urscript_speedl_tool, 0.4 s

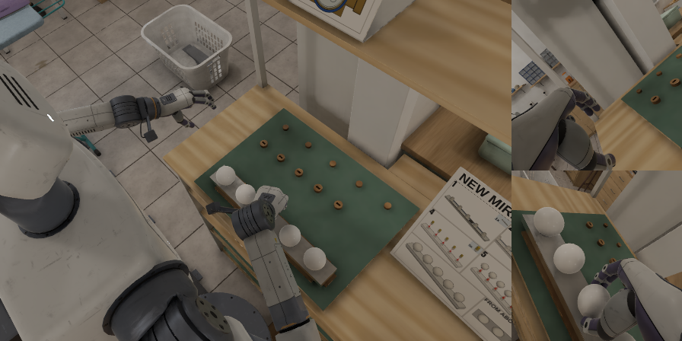R -80 944 439, -1 100 1, 27 0 96, 47, tips 15 15 124, 23 76 125, 6 77 125, -10 42 56, -22 42 51. L -264 886 740, 41 88 23, -77 47 -43, 71, tips 15 -4 124, 23 -90 125, 6 -90 125, -10 -40 66, -21 -39 60. Base. Camera 1022, -10 85 52, 99 12 0

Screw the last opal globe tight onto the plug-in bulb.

speedl(in_tool([-0.005, -0.001, -0.002, 0.01, -0.01, 1.94]), a=5) # right
rq_move(171) # right
set_thumb([0.000, 0.000, 0.000]) # right
set_index([0.000, 0.000, 0.000]) # right
set_middle([0.000, 0.000, 0.000]) # right
set_ring([0.000, 0.000, 0.000]) # right
set_little([0.000, 0.000, 0.000]) # right
speedl(in_tool([0.000, 0.000, 0.000, 0.00, 0.00, 0.00]), a=5) # left
rq_move(65) # left
set_thumb([0.000, 0.000, 0.000]) # left
set_index([0.000, 0.000, 0.000]) # left
set_middle([0.000, 0.000, 0.000]) # left
set_ring([0.000, 0.000, 0.000]) # left
set_little([0.000, 0.000, 0.000]) # left
set_base([0.000, 0.000, 0.000])
